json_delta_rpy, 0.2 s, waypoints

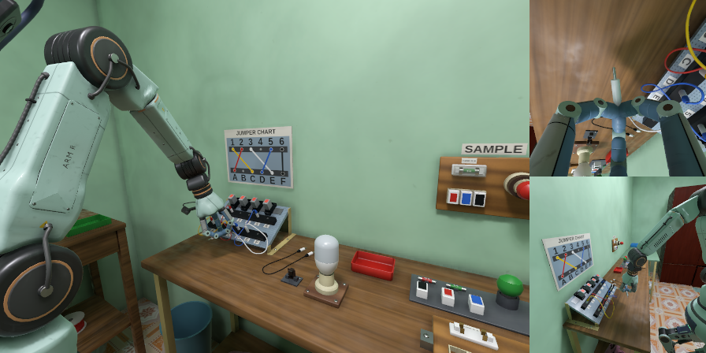R 432 42 88, 23 -20 -95, 95 -15 26, 0, tips 0 -5 133, 7 4 134, -5 5 134. Base. Camera -100 -491 418, 82 55 -19, 55 -84 -5

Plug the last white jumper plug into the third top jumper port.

{"arm": {"position": {"x": 33.8, "y": 14.8, "z": 32.9}, "rotation": {"roll": -4.6, "pitch": -10.3, "yaw": -6.6}, "grip": 0.02, "thumb": {"thumb_x": 0.0, "thumb_y": 13.0, "thumb_z": -10.0}, "index": {"index_x": -17.0, "index_y": -10.0, "index_z": -15.0}, "middle": {"middle_x": 16.0, "middle_y": -11.0, "middle_z": -16.0}}, "base": {"forward": -0.1, "left": 0.0, "turn_left": 0.0}}
